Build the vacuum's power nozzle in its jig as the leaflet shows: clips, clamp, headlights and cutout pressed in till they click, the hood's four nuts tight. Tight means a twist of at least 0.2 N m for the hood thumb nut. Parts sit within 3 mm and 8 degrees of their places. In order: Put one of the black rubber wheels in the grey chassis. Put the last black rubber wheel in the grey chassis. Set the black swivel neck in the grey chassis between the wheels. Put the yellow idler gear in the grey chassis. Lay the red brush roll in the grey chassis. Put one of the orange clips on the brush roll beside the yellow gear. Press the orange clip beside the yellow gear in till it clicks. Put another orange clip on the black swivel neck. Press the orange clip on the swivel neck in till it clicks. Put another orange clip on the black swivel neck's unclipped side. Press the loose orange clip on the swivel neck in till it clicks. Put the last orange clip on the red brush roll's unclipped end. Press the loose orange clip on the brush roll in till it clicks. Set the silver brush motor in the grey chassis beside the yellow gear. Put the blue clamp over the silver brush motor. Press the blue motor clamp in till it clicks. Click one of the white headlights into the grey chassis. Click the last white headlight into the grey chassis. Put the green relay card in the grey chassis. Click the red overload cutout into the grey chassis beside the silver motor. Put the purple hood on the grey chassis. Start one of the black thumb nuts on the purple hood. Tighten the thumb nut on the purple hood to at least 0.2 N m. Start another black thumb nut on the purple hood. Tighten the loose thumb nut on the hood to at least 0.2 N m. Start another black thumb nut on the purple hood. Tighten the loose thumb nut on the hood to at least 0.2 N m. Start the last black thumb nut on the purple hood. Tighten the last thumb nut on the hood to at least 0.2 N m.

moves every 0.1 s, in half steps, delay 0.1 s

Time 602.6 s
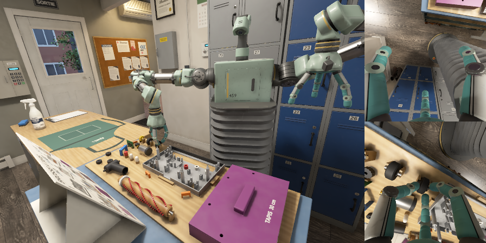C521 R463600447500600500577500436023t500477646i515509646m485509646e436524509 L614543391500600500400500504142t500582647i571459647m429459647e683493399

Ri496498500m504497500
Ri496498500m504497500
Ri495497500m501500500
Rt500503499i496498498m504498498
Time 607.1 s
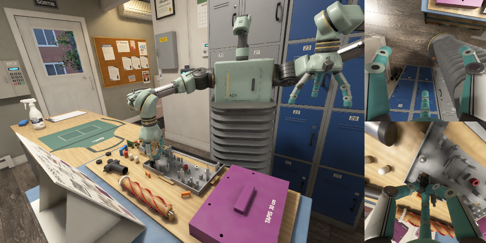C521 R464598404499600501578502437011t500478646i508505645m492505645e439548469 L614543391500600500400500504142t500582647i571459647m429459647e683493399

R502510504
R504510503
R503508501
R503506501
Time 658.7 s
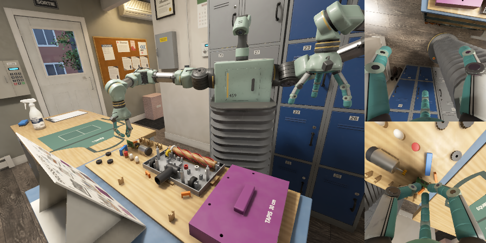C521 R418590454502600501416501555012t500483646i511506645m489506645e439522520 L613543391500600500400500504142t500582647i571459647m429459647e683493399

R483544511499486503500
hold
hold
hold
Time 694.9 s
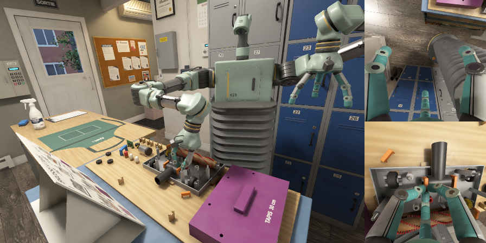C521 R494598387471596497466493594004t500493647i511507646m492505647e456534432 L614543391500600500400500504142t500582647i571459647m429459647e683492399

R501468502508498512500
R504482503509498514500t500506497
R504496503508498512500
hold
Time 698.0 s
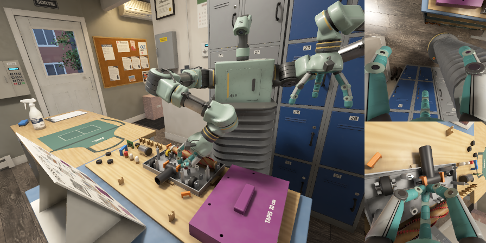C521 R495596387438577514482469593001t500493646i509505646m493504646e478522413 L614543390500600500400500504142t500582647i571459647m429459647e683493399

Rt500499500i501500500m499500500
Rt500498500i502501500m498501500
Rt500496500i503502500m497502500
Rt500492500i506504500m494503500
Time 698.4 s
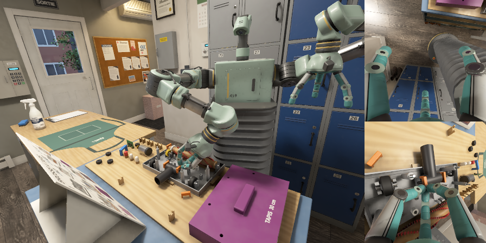C521 R496597387438577514482469593003t500492647i510506646m492505647e478522413 L614543390500600500400500504142t500582647i571459647m429459647e683493399

Rt500490500i507504500m492504500
Ri504502500
hold
hold
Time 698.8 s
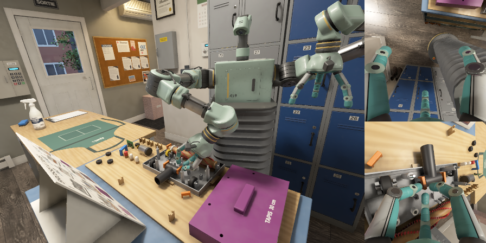C521 R496597387438577514482469593019t500483647i516509646m486508647e478522413 L614543390500600500400500504142t500582647i571459647m429459647e683493399

R499496503
R499490503
R497484504496504497500
R495480504488524484500
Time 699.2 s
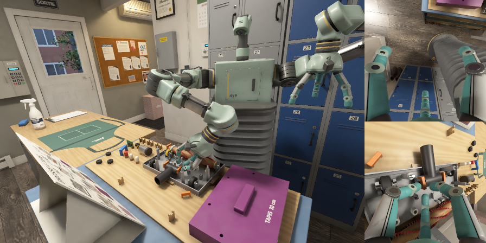C521 R495597387438577514482469593022t500481647i516509646m484509647e478522413 L614543390500600500400500504142t500582647i571459647m429459647e683493399

R492482506476548469500
R488486508468566458500
R486492509464572453500
R487496511461572452500
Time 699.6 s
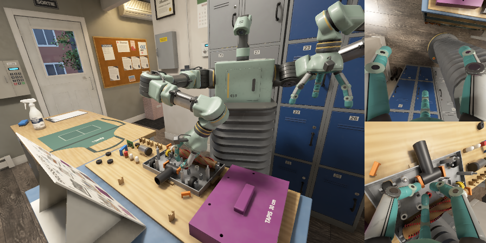C521 R495595388456588517504483598022t500481647i516509646m484509647e469524419 L614543390500600500400500504142t500582647i571459647m429459647e683493399

R489498510461572452500
R489498510463572451500
R489496510465568455500
R493496508475550468500
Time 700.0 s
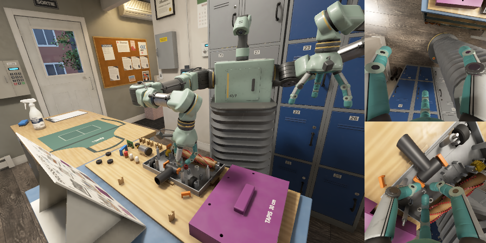C521 R494595389489599508542498591022t500481647i516509646m484509647e454535434 L614543391500600500400500504142t500582647i571459647m429459647e683493399

hold
R501498502
hold
hold
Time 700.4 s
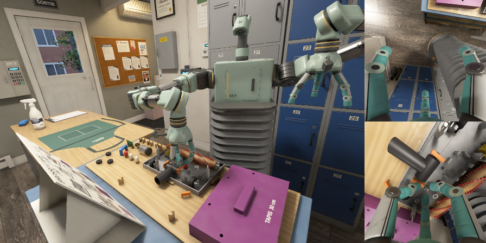C521 R494595389500600500556500583022t500481647i516509646m484509647e449541443 L614543391500600500400500504142t500582647i571459647m429459647e683493399

hold
hold
hold
hold
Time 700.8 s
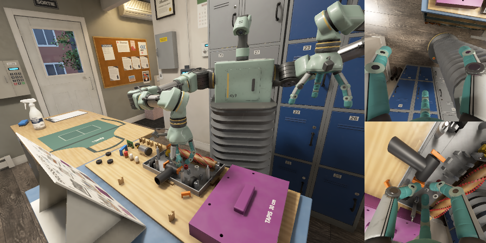C521 R494595389500600500556500583022t500481647i516509646m484509647e449541443 L614543391500600500400500504142t500582647i571459647m429459647e683493399

R501496502
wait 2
R501502502
R501508502
R501514502
R501516502
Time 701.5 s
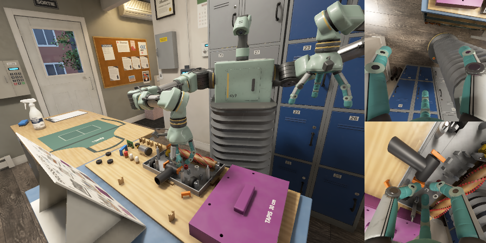C521 R494595389500600500556500583022t500481647i516509646m484509647e449541443 L614543391500600500400500504142t500582647i571459647m429459647e683493399

R501516502
R502518504
R503520505t500498501
R503522505t500497502
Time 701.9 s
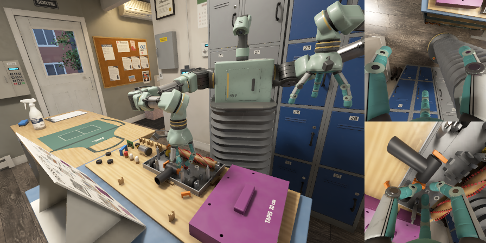C521 R494597388499600499556501583020t500483645i516509646m484509647e449542443 L614543391500600500400500504142t500582647i571459647m429459647e683493399

Rt500496502
R504518507t500495503
R504508507t500494504
R504496507t500493504
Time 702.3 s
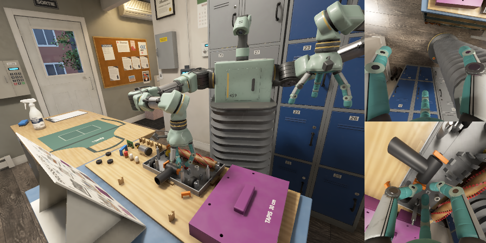C521 R493597388499600498556502583020t500484644i516509646m484509647e449543443 L614543391500600500400500504142t500582647i571459647m429459647e683493399

R503486505t500493504
R502480504
R502482504501500497500t500495502
R502486504t500501499
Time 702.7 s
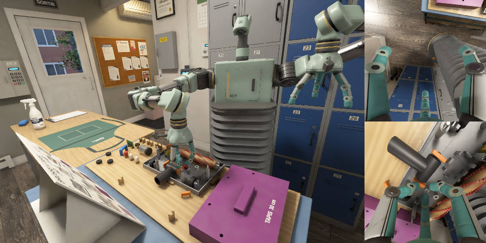C521 R494595389500600500556500583024t500477648i516509646m484509647e449542442 L614543390500600500400500504142t500582647i571459647m429459647e683493399

Rt500503498
Rt500504498
hold
hold
hold
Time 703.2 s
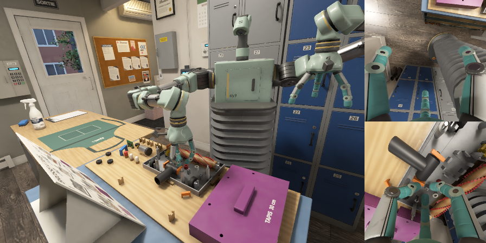C521 R494594389500600500556500583022t500481647i516509646m484509647e449541443 L614543391500600500400500504142t500582647i571459647m429459647e683493399

R499478498501484502500
R499460494499464503500m501500500
R501452484498432505500t500504499i496498499m505497498
R502462477498408505500t500502500i499499500m501499500
R501474470497390508500t500503499i497498499m504498498
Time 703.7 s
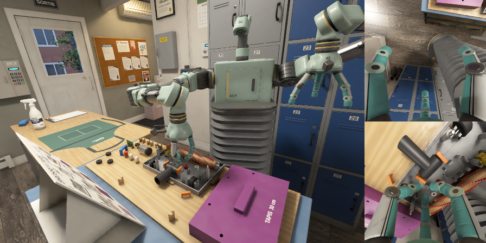C521 R494590388499600500541501591021t500481646i516509646m485509646e449537441 L614543391500600500400500504142t500582647i571459647m429459647e683493399

R499482467496384506500t500499501i501501501m499501501
R499486467495382507500m499501501
R499490465494382505500i501501501m498501501
R500492464493380504500
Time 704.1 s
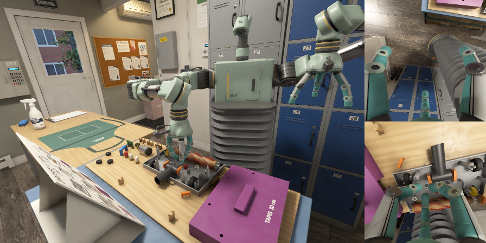C521 R494586382496600496477503597018t500483647i515508646m486508646e451530438 L614543390500600500400500504142t500582647i571459647m429459647e683493399

R499494465493380504500
R499496462492380502500
R498498463491382500500
R498500463492382497500
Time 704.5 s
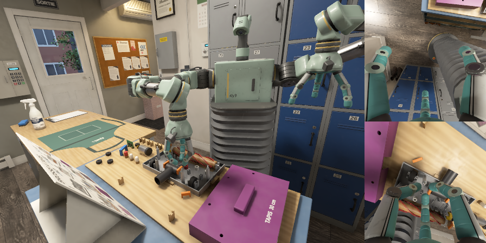C521 R494586375499600491420505560019t500482647i515509647m485509647e452526437 L614543391500600500400500504142t500582647i571459647m429459647e683493399

R498502463492382497500
R498506463492380497500
R498508463493380495500
R499512465493380495500
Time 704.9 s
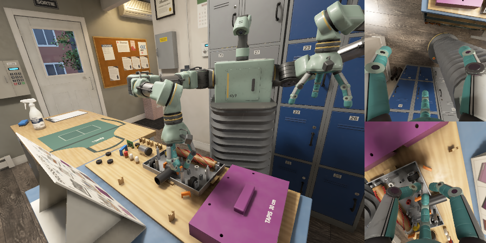C521 R493586369508599489400507495019t500482647i515509647m485509647e453525436 L614543391500600500400500504142t500582647i571459647m429459647e683493399

R498516468495380494500
R498522472496380493500
R499530476496386493500
R499544485497414495500
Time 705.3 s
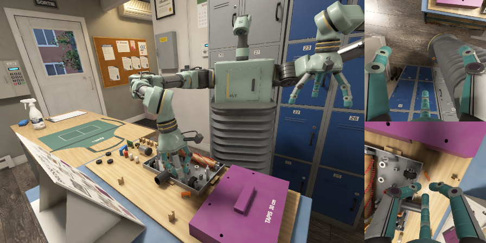C521 R493589363518598495427510432019t500482647i515509647m485509647e456525431 L614543390500600500400500504142t500582647i571459647m429459647e683493399

R500554491498446496500
R499544498499476498500
hold
hold
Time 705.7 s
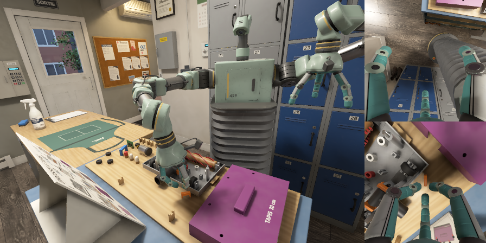C521 R493597361521598502459511409019t500482647i515509647m485509647e461529426 L614543390500600500400500504142t500582647i571459647m429459647e683493399

hold
R501510502
R501524502500504500500
R501534502
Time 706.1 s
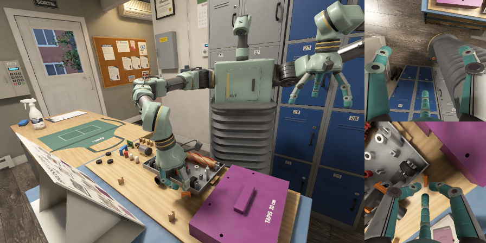C521 R493599361521598502460511409019t500482647i515509647m485509647e461529426 L614543391500600500400500504142t500582647i571459647m429459647e683493399

R502534504
R501526502
R502516504
R501508502
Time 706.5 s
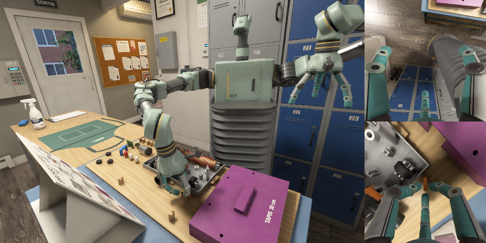C521 R493605360521598502459511410019t500482647i515509647m485509647e461533426 L614543390500600500400500504142t500582647i571459647m429459647e683493399

hold
hold
Rt500505500i496498500m503498500
Rt500506500i495497500m504498500
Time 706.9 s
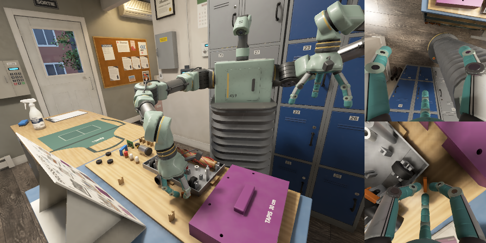C521 R493606360521598502459511410019t500482647i515509647m485509647e461534426 L614543391500600500400500504142t500582647i571459647m429459647e683493399

Rt500506500m504498500
Rt500506500i495497500m504497500
Ri497498500m504497500
Rt500501499i500500499m505497500
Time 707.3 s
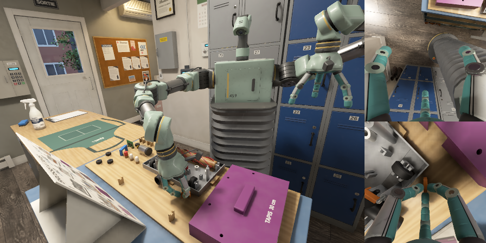C521 R493606360521598502459511410010t500488647i511507647m489507647e461534426 L614543390500600500400500504142t500582647i571459647m429459647e683493399

R500498504t500504498i495497497m504498498
Rt500508496i491494495m507496495
Rt500511495i487492493m509495493
hold
